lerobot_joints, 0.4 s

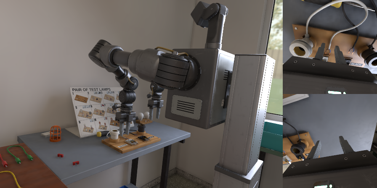R joints 108 27 -125 113 -59 5 -7, 481 -218 97, 0 0 -100, -1 -100 0, 60. L joints 100 3 -124 102 -55 4 3, 466 63 45, 0 0 -100, -6 -100 0, 32. Torso joints 743. Base. Camera -284 787 403, 66 -74 -12, -73 -67 9
{"right_j1.pos": 107.6, "right_j2.pos": 27.2, "right_j3.pos": -125.0, "right_j4.pos": 112.8, "right_j5.pos": -59.5, "right_j6.pos": 4.7, "right_j7.pos": -7.2, "right_grip.pos": 54, "left_j1.pos": 100.5, "left_j2.pos": 3.5, "left_j3.pos": -124.0, "left_j4.pos": 102.4, "left_j5.pos": -55.4, "left_j6.pos": 3.7, "left_j7.pos": 3.1, "left_grip.pos": 29, "t1.pos": 743.5, "forward.pos": 0.0, "left.pos": 0.0, "turn_left.pos": 0.0}

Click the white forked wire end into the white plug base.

{"right_j1.pos": 107.6, "right_j2.pos": 27.2, "right_j3.pos": -125.0, "right_j4.pos": 112.8, "right_j5.pos": -59.5, "right_j6.pos": 4.7, "right_j7.pos": -7.1, "right_grip.pos": 54, "left_j1.pos": 98.6, "left_j2.pos": 3.2, "left_j3.pos": -124.8, "left_j4.pos": 101.2, "left_j5.pos": -54.9, "left_j6.pos": 2.4, "left_j7.pos": 2.6, "left_grip.pos": 14, "t1.pos": 743.4, "forward.pos": 0.0, "left.pos": 0.0, "turn_left.pos": 0.0}
